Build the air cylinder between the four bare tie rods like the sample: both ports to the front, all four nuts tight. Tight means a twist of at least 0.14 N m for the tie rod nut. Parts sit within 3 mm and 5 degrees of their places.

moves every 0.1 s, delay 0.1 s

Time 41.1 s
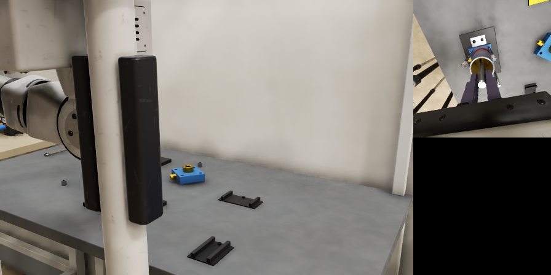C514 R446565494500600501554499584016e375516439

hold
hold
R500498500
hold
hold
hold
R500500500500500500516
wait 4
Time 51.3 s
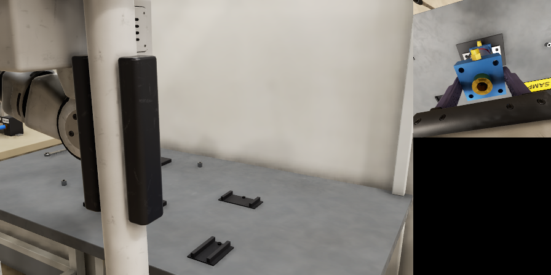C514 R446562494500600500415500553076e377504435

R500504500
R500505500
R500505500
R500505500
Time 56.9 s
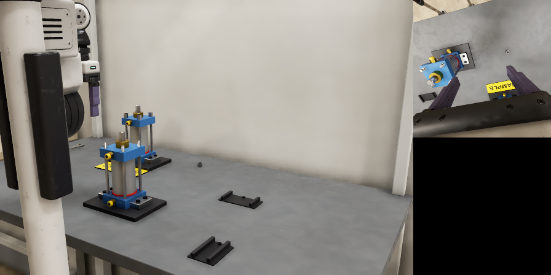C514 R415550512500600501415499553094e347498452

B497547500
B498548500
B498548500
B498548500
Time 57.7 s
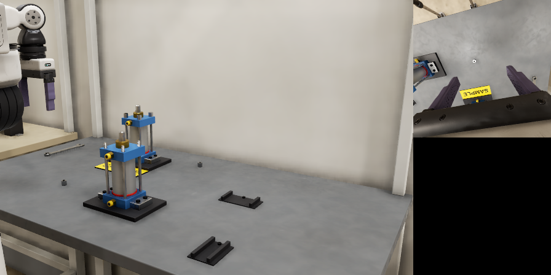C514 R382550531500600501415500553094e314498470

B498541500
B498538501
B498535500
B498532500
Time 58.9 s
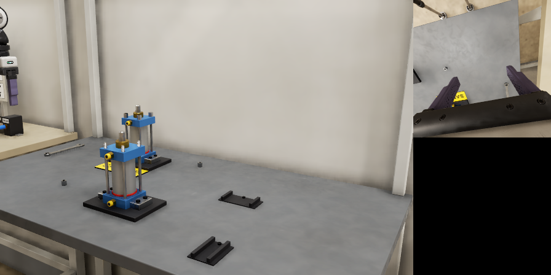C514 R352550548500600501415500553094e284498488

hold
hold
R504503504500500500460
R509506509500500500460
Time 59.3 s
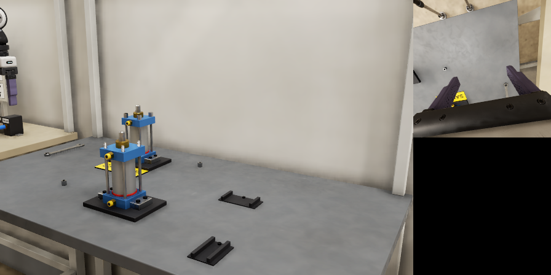C514 R351550548500600501415500553094e283498488

R517511517500500500460
R525516524
R533522532
R539526538501500500460
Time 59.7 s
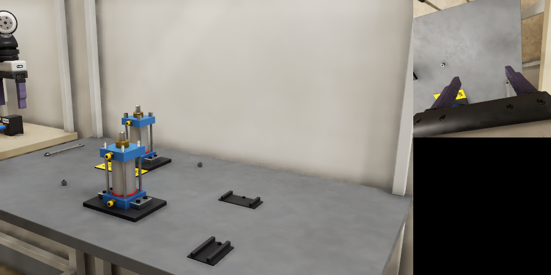C514 R358554554500600500415500553081e287498497

R541528540501500500463
R542528541
R542527541
R542527541
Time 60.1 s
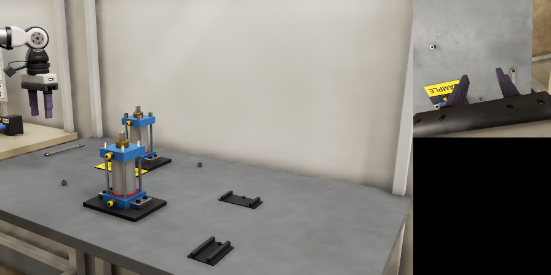C514 R374565570500600500415499553054e300502517

R542528540
R542528540
R542528540
R541528541
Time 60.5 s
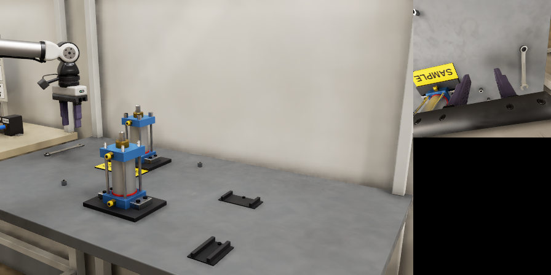C514 R391576586500600500415500553040e317509533

R539527538501500500500
R535526534
R526527525
R516528516
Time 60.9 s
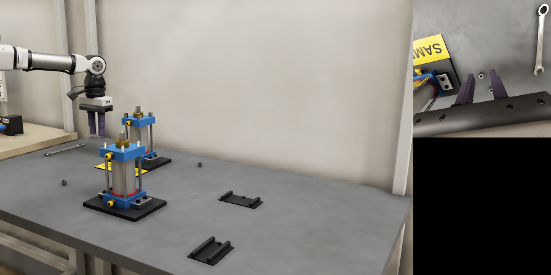C514 R407586601499600501415499553030e337518543

R507524508
R502517503
R500509501
hold
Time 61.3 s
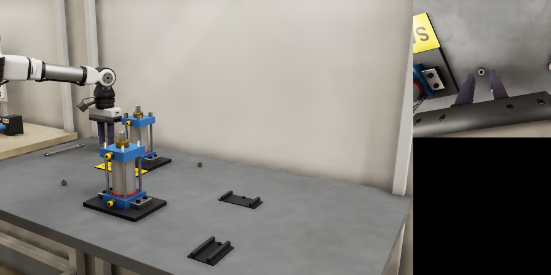C514 R411596605499600501415499553030e344524546

hold
hold
R500502500500496500500
R501505500500492500500
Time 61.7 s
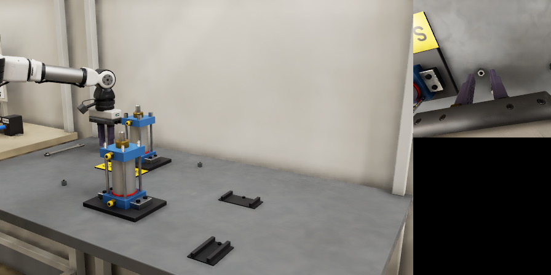C514 R411597605500600501415499553030e344524546

R502511500500490500500
R503516501500490500500
R502517500
R501513500
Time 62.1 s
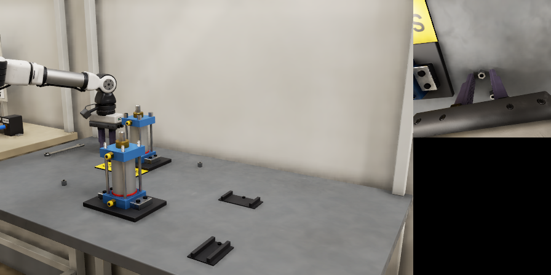C514 R412602606500600501409499541030e345526546

R500508500
R500506500
hold
hold
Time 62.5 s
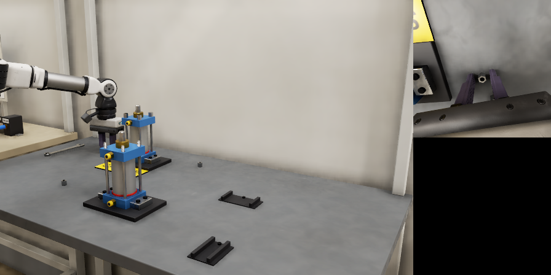C514 R412604605500600501409499541030e345528546

R499501500
R499498500500500501470
hold
R500498500500500500500
hold
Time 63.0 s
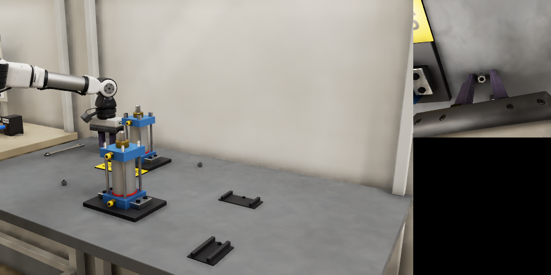C514 R412604606499600501409499541030e345528546

hold
hold
R500499500
R500494500
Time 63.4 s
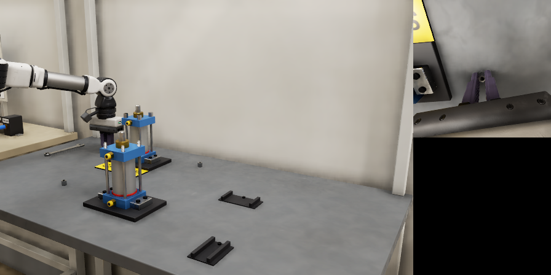C514 R411604605499600501409499541012e345528546

R500485500
R501471499
R502457496
R504446490
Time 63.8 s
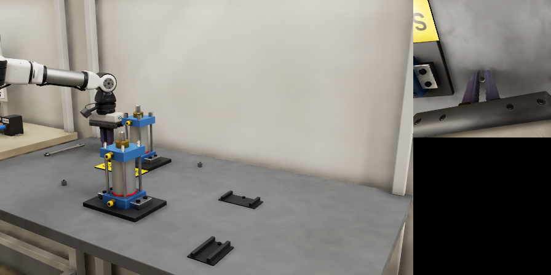C514 R412598605500600501409499541012e344525546

R507440483
R511442473
R515448463500497500500
R519458454499488500500
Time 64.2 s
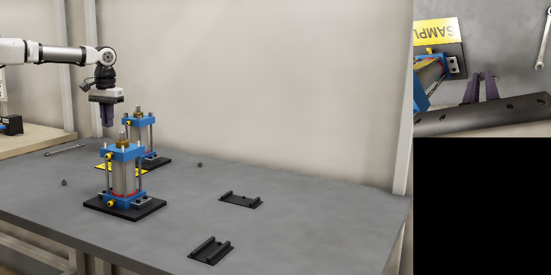C514 R414575599500600502409499541012e342512543

R521466448499479500500
R523476443499477500500e499483494
R524482440499479500500e500495498
R525487439499481500500e504497500
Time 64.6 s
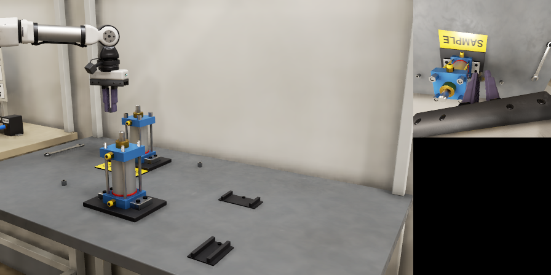C514 R423561578500600502402499519012e340501540

R526488439500482500500e509501503
R526489438500483500500e513499503
R526489438499484500500e518495502
R525489439499484500500e522497503
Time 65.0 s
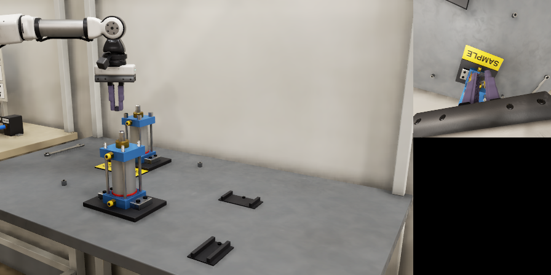C514 R433555553500600502400500494012e343501540

R526489439499484500500e526496503
R526489439500483500500e531502505
R526488439500483500500e536498503
R525489439500484500500e538491498
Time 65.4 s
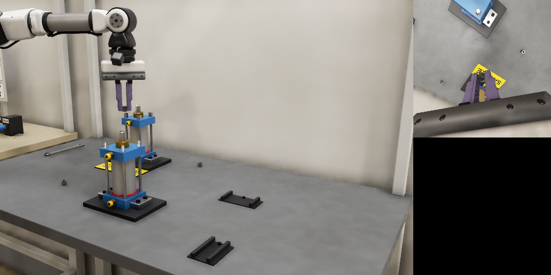C514 R443551529500600501404500471012e353499541

R524490441499484500500e541496498
R521498448499485499500e538501498
R517508458499487499500e533501497
R512522472500492500500e521502499
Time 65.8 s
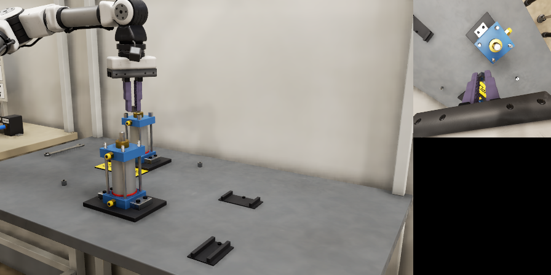C514 R452547505500600500413500451012e369497541

R507531483e514509502
R503529493
R501520498
R500510500
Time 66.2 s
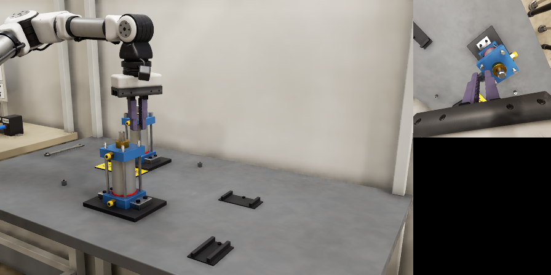C514 R455558496500600500416500445012e377500541

hold
hold
hold
R500501500
R500502498500500499500
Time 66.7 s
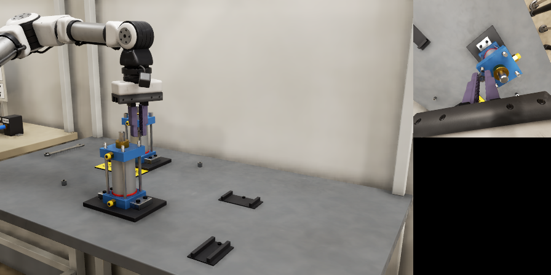C514 R456560496500600500416500445012e377501541

R500504498
R500504499
R500505500
R501506499
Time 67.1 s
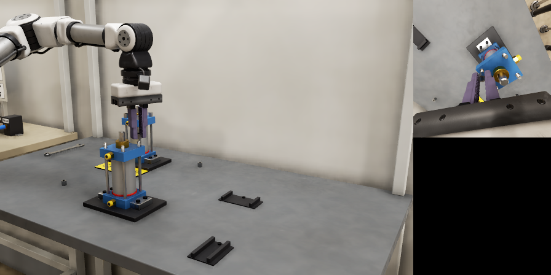C514 R455562496501600500416501445012e377501541

R501506500
R500506500
R500506500
R500506500
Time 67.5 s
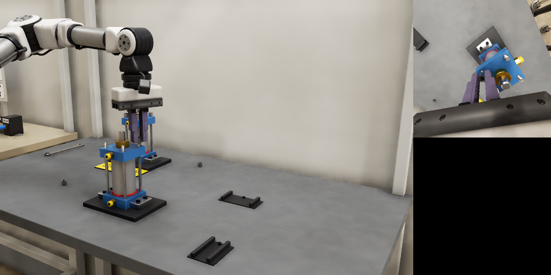C514 R456564496501600500416501445012e377502541

R500505500
R500507501
R500500500
R500500501
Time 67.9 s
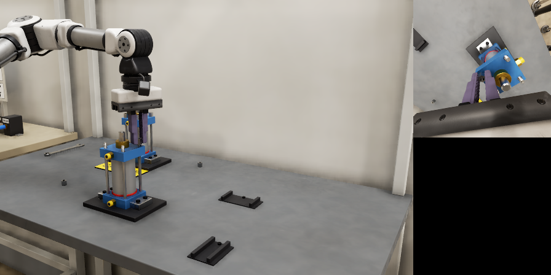C514 R456565496501600500416501445012e377502542

hold
hold
hold
hold
R500500501500525500500
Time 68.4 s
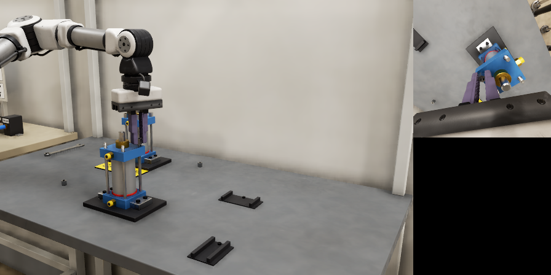C514 R456565496501600500416501445012e377502542

R500501501500549500500
R500501501500563500500
R500501501500564500500e504521505
R500501501500564500500
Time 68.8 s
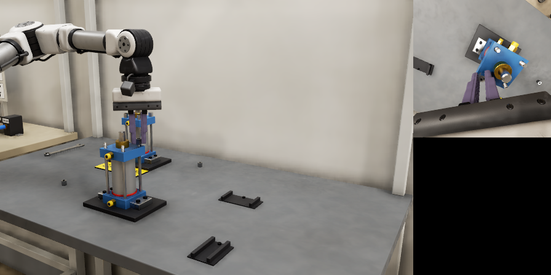C514 R456565496501600500400501496012e378507543

R500501501500564500500
R500501501500564500500
R499501501500564500500e503519503
R499501501500564500500
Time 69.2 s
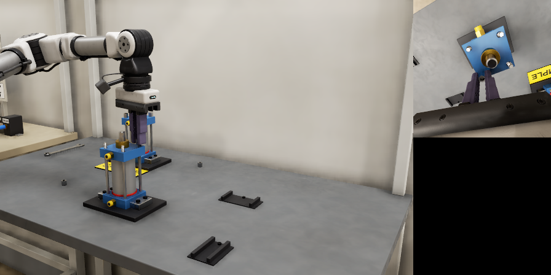C514 R456565496501600500435500576012e379514544

R500501501500564500500
R500501501500564500500e501507501
R500501502500564500500e499499500
R500501502500565500500
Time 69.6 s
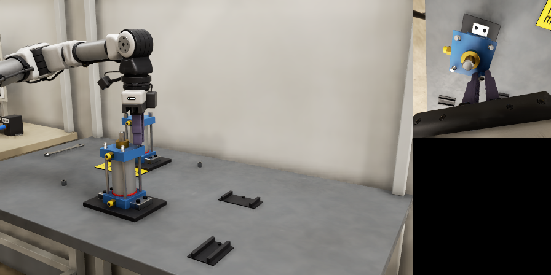C514 R456565496501600500518500598012e380520545

R500501502500564500500
R500501502500564500500e498496500
R500501502500564500500
R500501502501564500500
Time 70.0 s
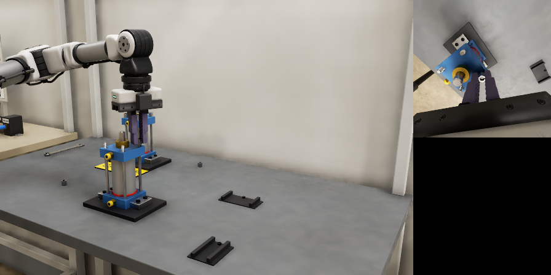C514 R456565496501600500588500547012e380520545

R500501502501564500500e500500500
R500501502500564500500e499493499
R500501502500564500500
R500501502500564500500
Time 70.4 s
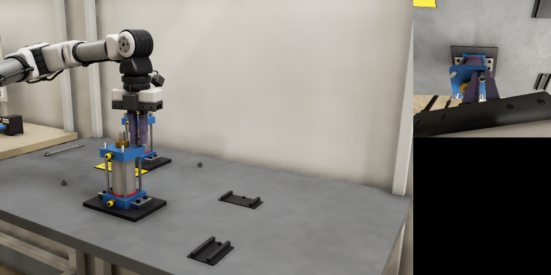C514 R456565496501600500592499460012e380519545

R500501502500564500500e498496500
R500501501500564500500
R500501501501560500500
R500501501501539500500
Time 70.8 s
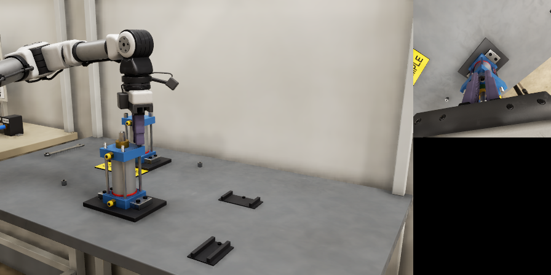C514 R456565496500600500526499403012e380519545

R500500501500516500500
hold
hold
R500500501500500500514
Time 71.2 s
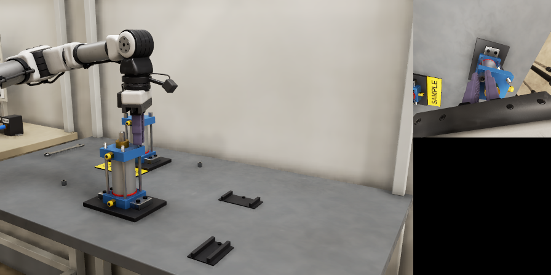C514 R456565496500600500491500400012e381521545

R500500501500500500506
hold
hold
hold
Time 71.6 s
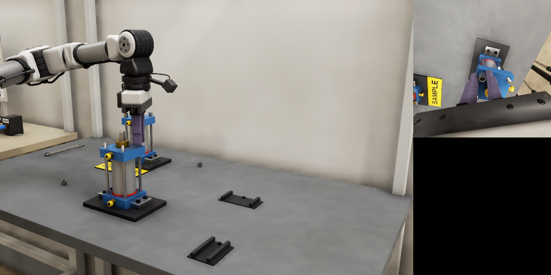C514 R456565496500600500490500400018e381522545

R500500500
R500500500500495500500
R500500500501475500500
R500500499501453500500
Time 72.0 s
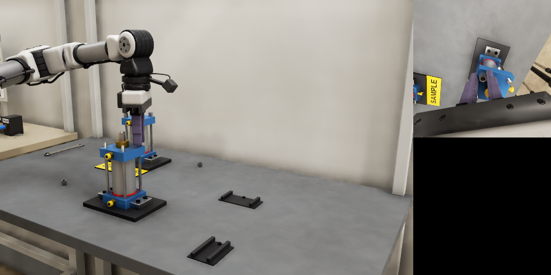C514 R456565496500600500496500400018e381521545

R500500499500441500500
R500500500500438499500
R500500500500438499500
R500500500500438500500
